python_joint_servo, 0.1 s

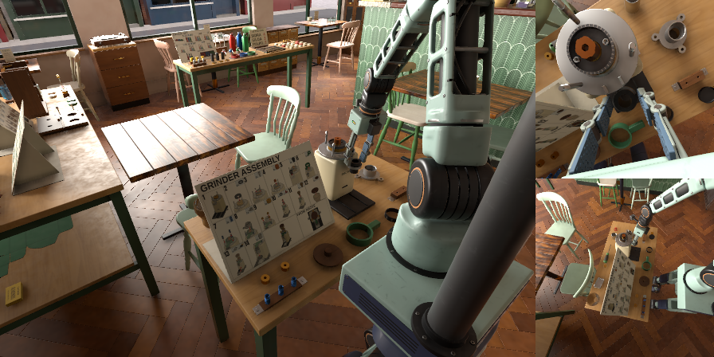R joints 42 25 7 117 0 29 -21, 423 -260 202, 16 -5 -99, -25 -97 1, 49. Torso joints 422. Base. Camera -136 486 734, 68 -46 -57, -58 -82 -3
arm.servo_j([0.728, 0.431, 0.130, 2.039, 0.002, 0.511, -0.358])
arm.gripper.move(0.049)
torso.move(0.422)
base.move(0.000, 0.000, 0.000)

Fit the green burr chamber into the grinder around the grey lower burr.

arm.servo_j([0.733, 0.405, 0.133, 2.042, 0.006, 0.533, -0.363])
